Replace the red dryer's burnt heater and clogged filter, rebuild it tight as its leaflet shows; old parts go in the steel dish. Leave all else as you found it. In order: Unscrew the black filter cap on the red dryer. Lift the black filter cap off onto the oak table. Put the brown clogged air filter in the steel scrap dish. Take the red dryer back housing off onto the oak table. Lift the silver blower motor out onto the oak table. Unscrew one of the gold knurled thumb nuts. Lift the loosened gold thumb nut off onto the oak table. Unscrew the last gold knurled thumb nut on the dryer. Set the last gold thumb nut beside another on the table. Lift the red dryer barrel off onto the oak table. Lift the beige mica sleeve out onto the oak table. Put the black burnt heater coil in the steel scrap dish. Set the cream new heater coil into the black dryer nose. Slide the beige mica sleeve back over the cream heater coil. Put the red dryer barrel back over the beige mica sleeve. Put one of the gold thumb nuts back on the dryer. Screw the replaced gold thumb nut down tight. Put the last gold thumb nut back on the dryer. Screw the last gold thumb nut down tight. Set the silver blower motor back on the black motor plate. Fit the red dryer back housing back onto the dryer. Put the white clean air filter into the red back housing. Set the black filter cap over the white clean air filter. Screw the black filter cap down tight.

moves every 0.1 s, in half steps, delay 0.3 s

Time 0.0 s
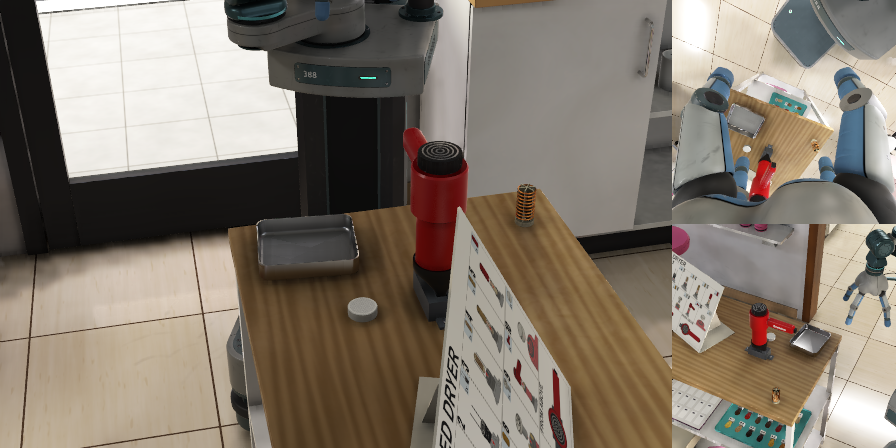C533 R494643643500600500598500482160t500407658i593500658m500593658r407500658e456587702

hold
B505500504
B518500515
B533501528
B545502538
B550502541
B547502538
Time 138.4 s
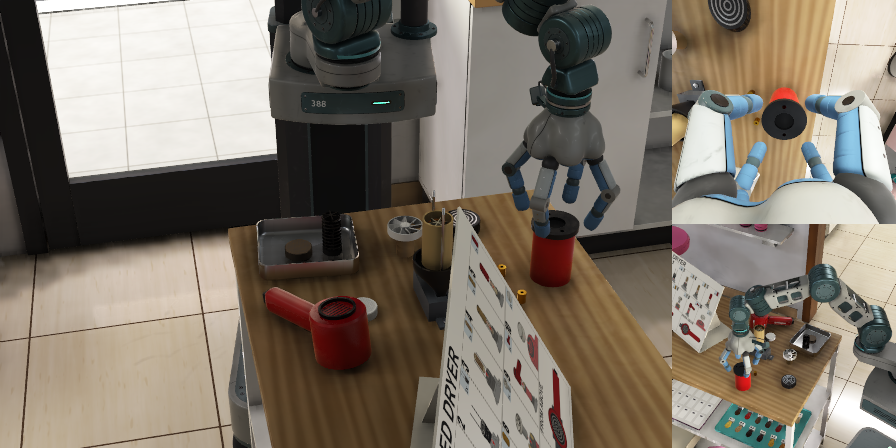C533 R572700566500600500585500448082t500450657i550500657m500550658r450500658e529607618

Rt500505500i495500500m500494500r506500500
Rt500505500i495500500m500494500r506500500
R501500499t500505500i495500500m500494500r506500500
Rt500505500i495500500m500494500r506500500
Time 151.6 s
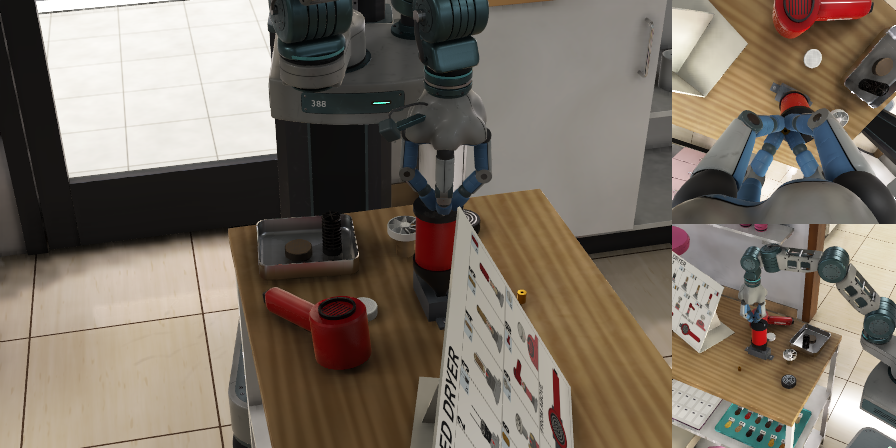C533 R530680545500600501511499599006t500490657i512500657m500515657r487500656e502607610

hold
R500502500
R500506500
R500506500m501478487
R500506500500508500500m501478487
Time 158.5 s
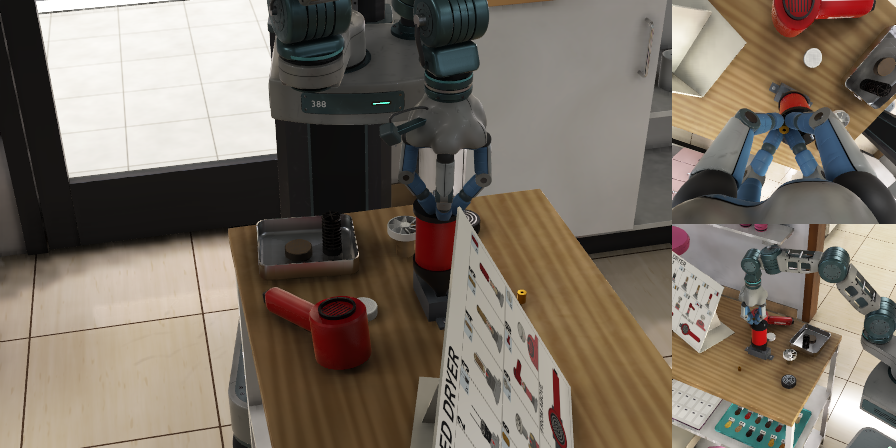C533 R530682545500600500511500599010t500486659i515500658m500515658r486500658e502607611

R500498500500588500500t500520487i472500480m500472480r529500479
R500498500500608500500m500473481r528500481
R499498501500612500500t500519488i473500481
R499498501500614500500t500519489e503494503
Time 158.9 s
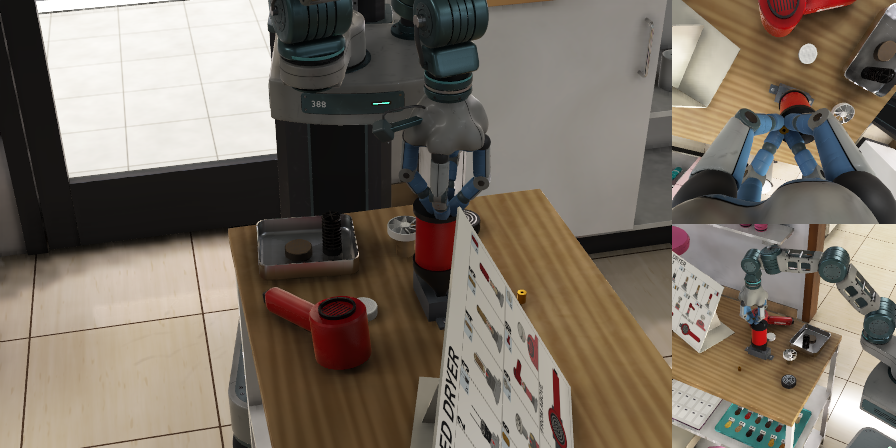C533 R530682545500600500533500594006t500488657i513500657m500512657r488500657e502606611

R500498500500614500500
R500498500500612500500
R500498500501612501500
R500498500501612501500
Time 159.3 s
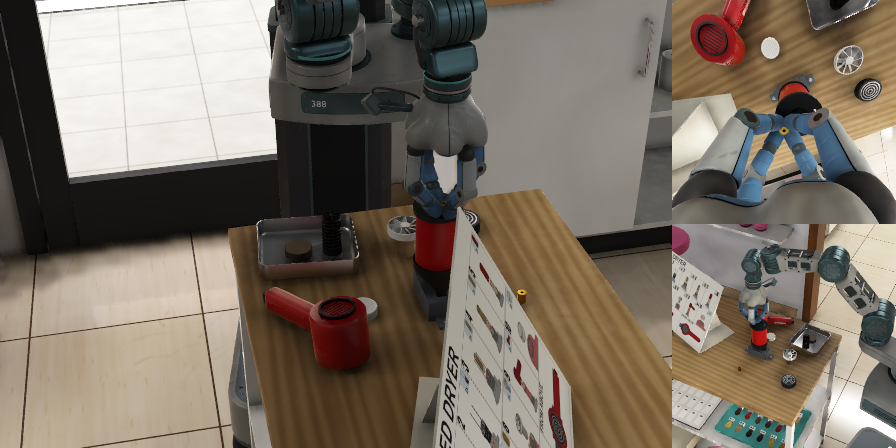C533 R530682545501600500595499530006t500488657i513500657m500512657r488500657e503605611

R500498500500612500500
R499498501500612500500
R500498500500612500500
R500498500500614500500
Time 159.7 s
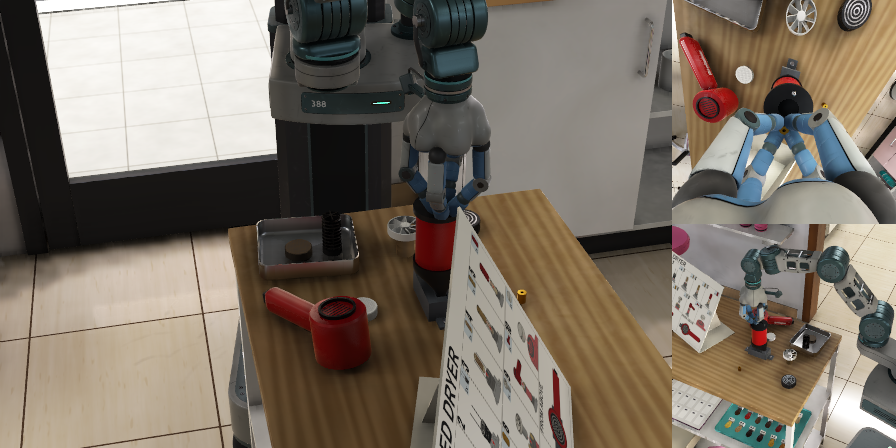C533 R530682545500600500587500450006t500488657i513500657m500512657r488500657e505604612

R500498500500614500500
R500498500500612500500
R500498500500612500500
R500498500500612500500
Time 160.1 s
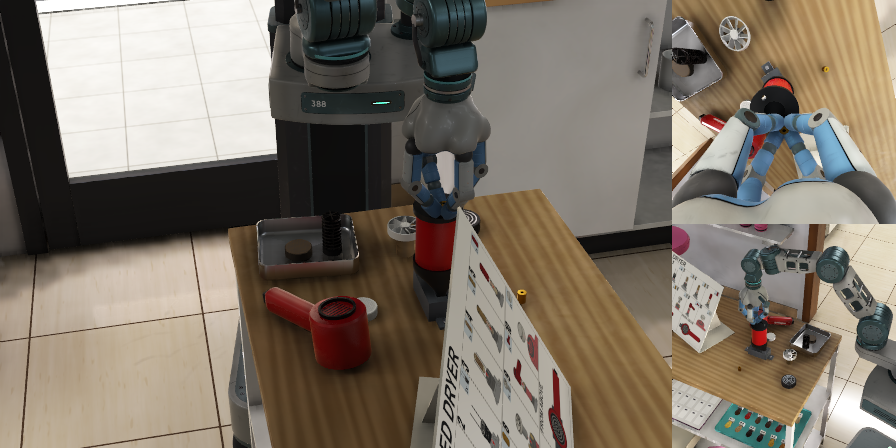C533 R529682545500600500531500405006t500488657i513500657m500512657r488500657e507603612

R500498500500612500500
R500498500500612500500
R500498500500612500500
R500498500500612500500
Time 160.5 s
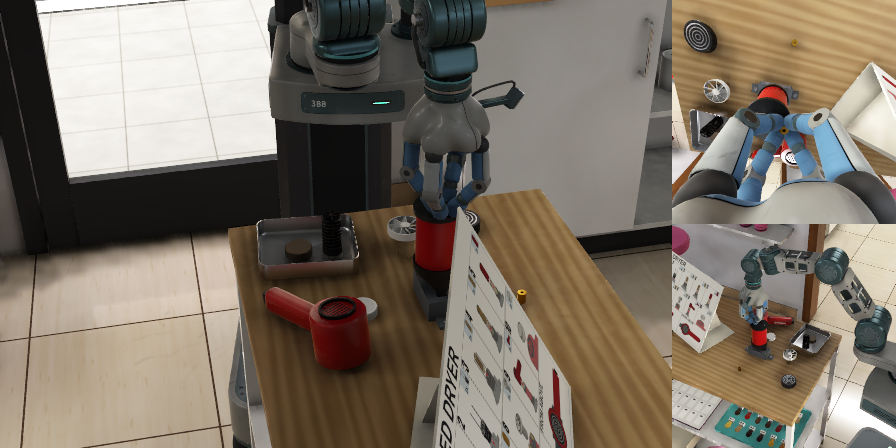C533 R529682545500600500451500413006t500488657i513500657m500512657r488500657e510603613

R500498500500612500500
R500498500500614500500
R500498500500614500500t500514492i479500487m500479487r522500486
R500498500500612500500t500505498i493500496m500493496r508500496
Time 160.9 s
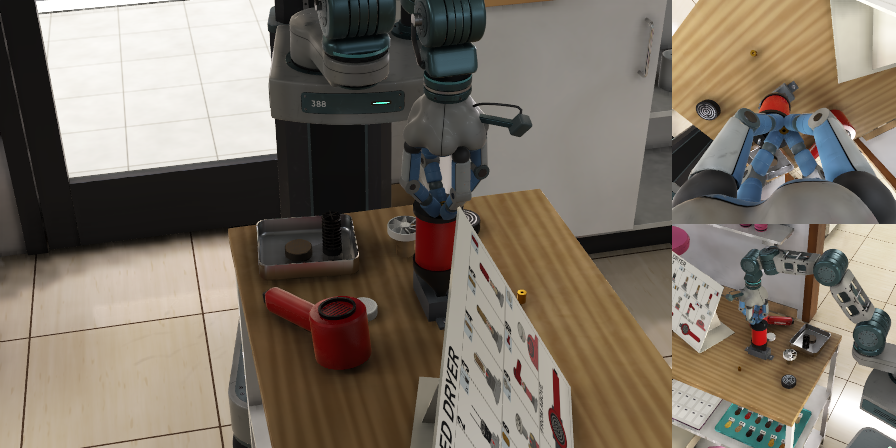C533 R530682545500600500403500477006t500488657i513500657m500512657r488500657e512603614

R500498500499604501500t500499500i501500500m500501500r499500500
R500498500499566501500t500497500i503500500m500503500r497500500
R500498500500524500500t500495500i505500500m500504500r495500500
Rt500493499i507500499m500506499r493500499
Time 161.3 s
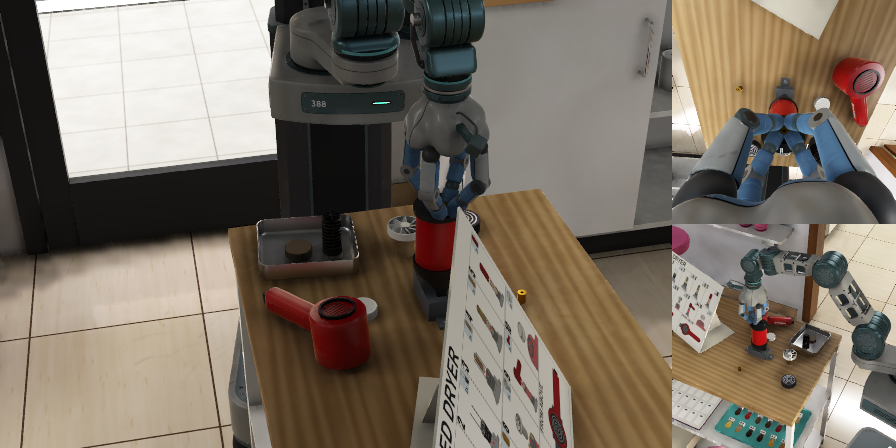C533 R530682545501600500417500556007t500487657i514500657m500513657r487500658e515603614

Rt500495500i505500500m500506500r494500500
R501500501500500500500m500503500r497500500
R499500501500492500500
R499500501500454500500
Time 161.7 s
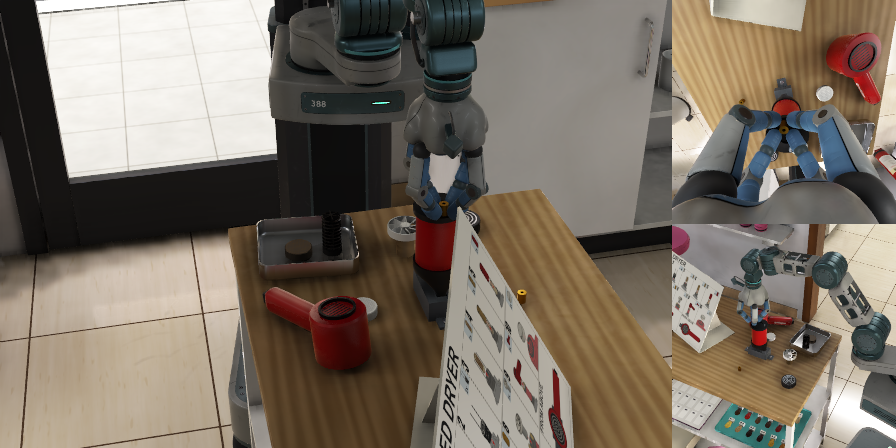C533 R530682545500600500430500571021t500480657i520500657m500520657r480500657e515603615

R500500500500412500500
R500500500500392500500
R500500500500388500500
R500500500500388500500
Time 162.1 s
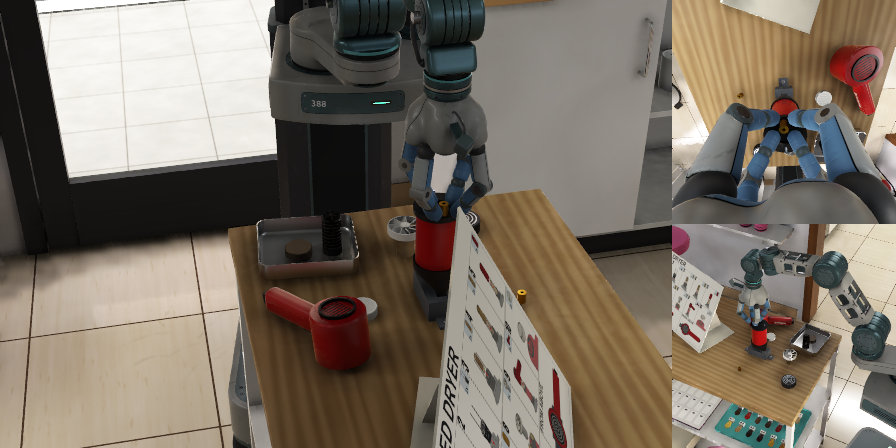C533 R529682545500600500416500554023t500479657i521500657m500521657r479500657e515603615

R500500500500388500500
R497500500500388500500
R497500500500388500500
R500500500500388500500
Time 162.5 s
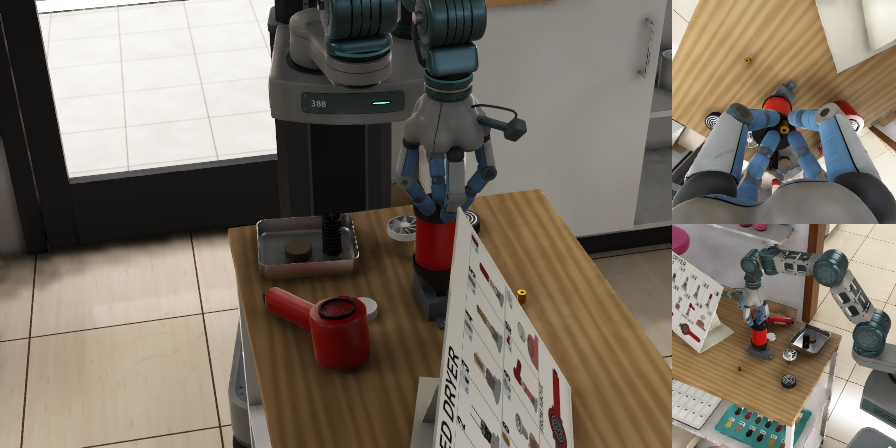C533 R530682545500600500403500474023t500479657i521500657m500521657r479500657e513603614

R501498501500388500500e480502494
R500498500501388499500
R497500500501388499500
R500502500500386500500
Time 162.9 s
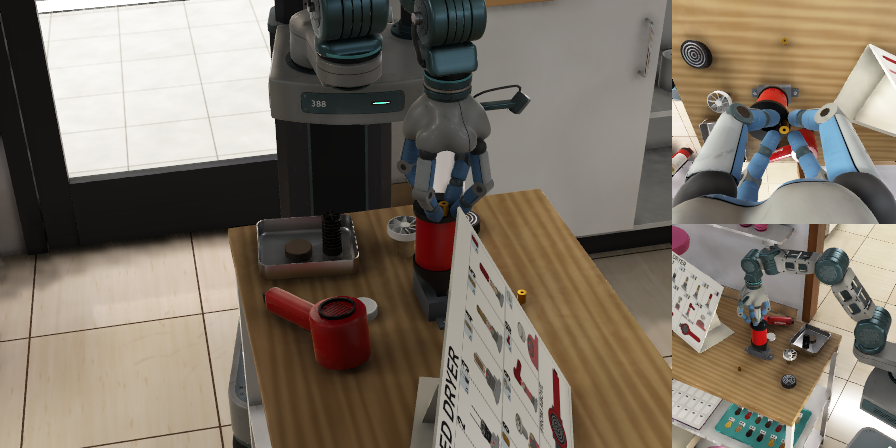C533 R530682545500600500454500411023t500479657i521500657m500521657r479500657e510603614

R503500500500386500500
R500498500500388500500
R499500499500388500500
R500500500500388500500
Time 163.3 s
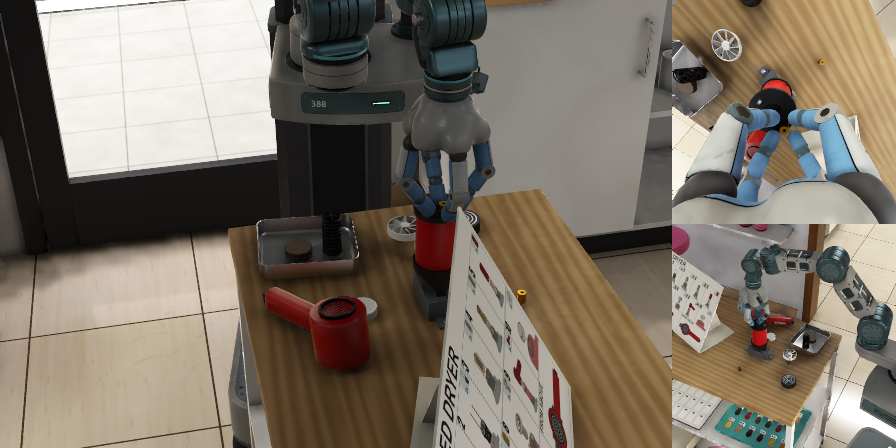C533 R530682545500600500544500410023t500479657i521500657m500521657r479500657e506603612

R500500500500388500500
R500500500500388500500
R500500500500388500500
R500500500500388500500
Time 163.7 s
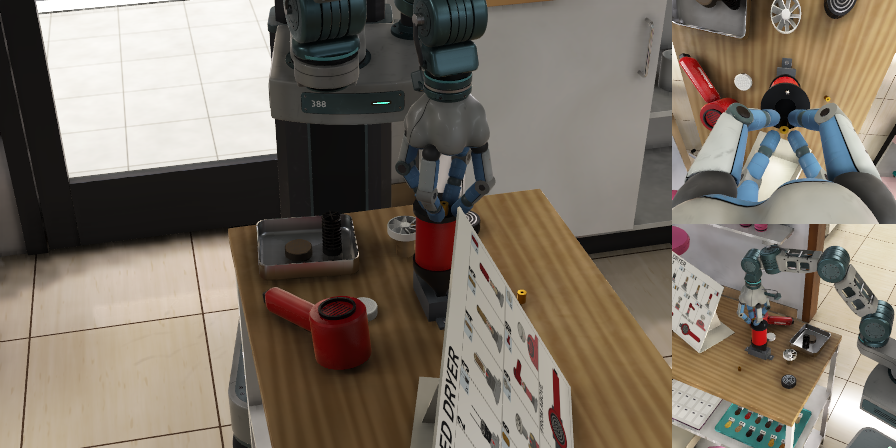C533 R530682545500600500593500462023t500479657i521500657m500521657r479500657e505604612

R500500500500388500500
R500500500500388500500
R500500500500388500500t500505500i496500500m500496500r505500500
R500500500500388500500
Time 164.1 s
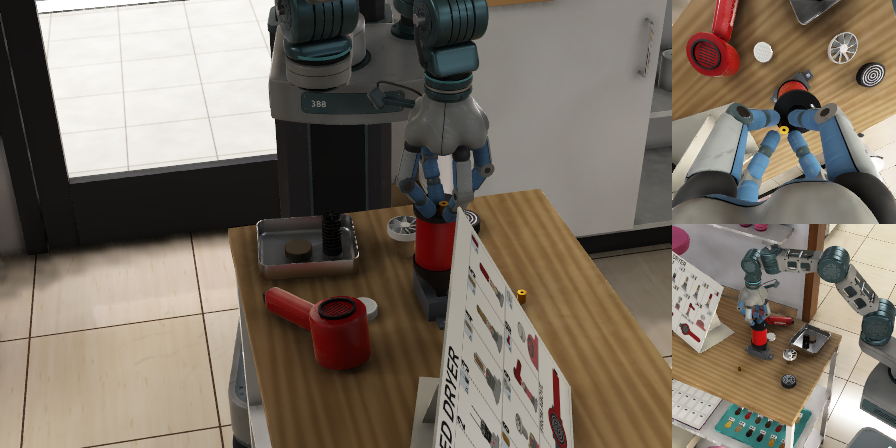C533 R530682545500600500586500552023t500479657i521500657m500521657r479500657e503606611

R499500501499396499500t500505500i495500500m500496500r505500500
R500498500499434499500t500505500i495500500m500496500r505500500
R500498500500476500500t500505500i495500500m500496500r505500500
R500500500500496500500t500499500i495500500m500496500r501500500
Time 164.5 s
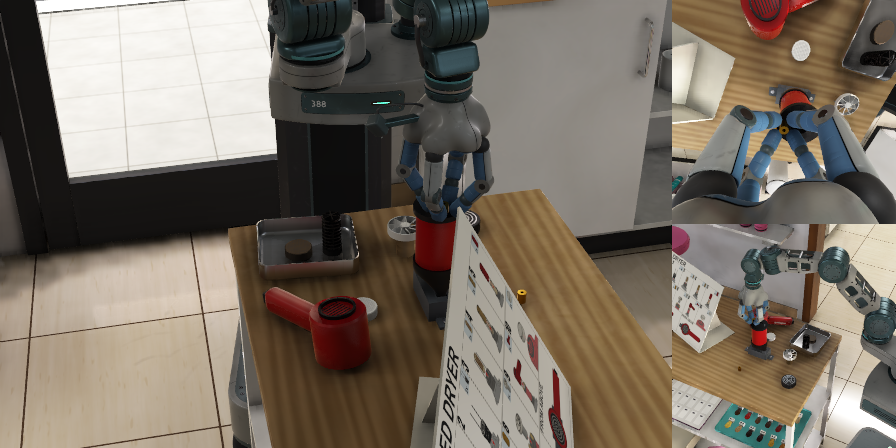C533 R530682545500600500531500595015t500483657i518500657m500518657r483500657e502607611

Rt500502499i498500499m500499499r503500499
Rt500509495i488500493m500489494r513500493
R500500500500508500500t500517491i478500486m500479487r524500485
R500500500500546500500t500520488i472500481m500472482r530500480
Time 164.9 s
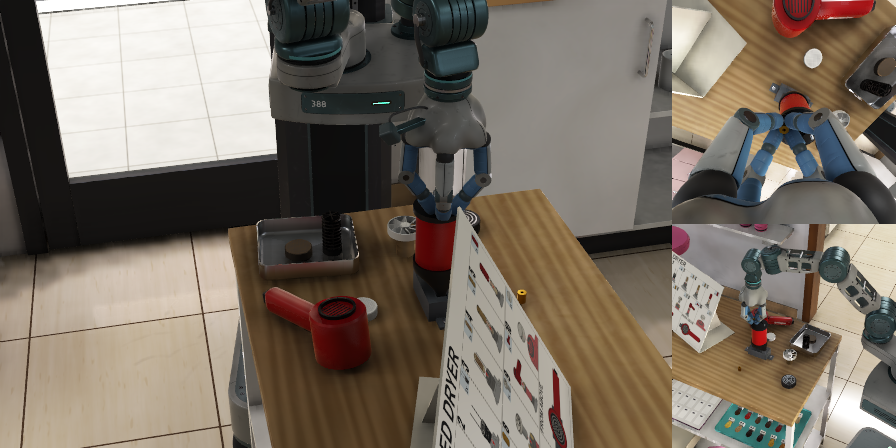C533 R529682545500600500511500599011t500485658i514500658m500515658r485500658e501607611

R500498500500588500500i473500482
R500498500500608500500m500474483
R500498500500612500500
R500498500500614500500
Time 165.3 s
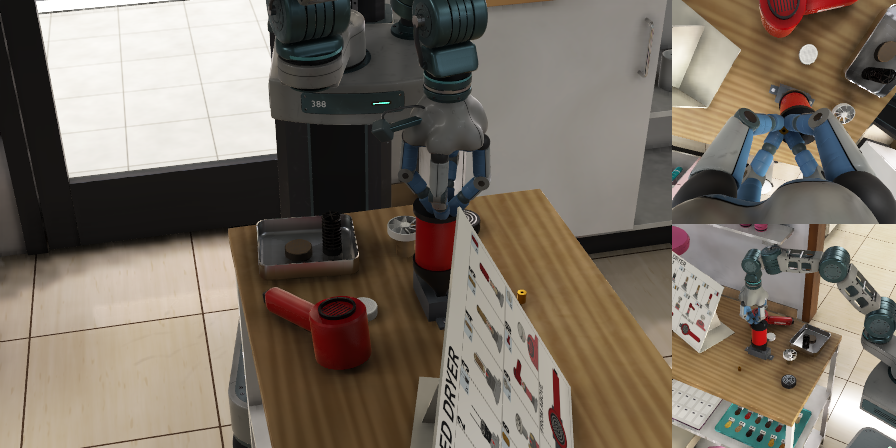C533 R529682545500600500542500591006t500488657i512500656m500513656r487500657e502606611

R500498500500614500500
R500498500500612500500
R500498500500612500500
R500498500500612500500
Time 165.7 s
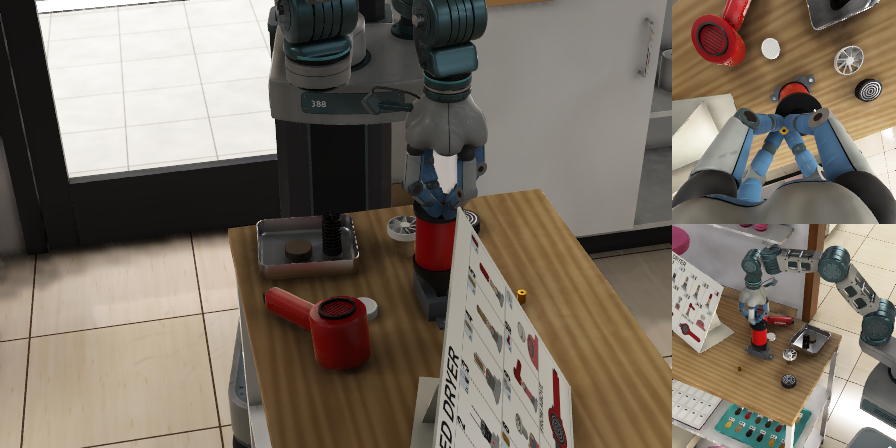C533 R529682545500600500592500540006t500488656i512500656m500513656r487500657e503605611

R500498500500612500500
R500498500500612500500
R500498500501612499500
R500498500501612499500
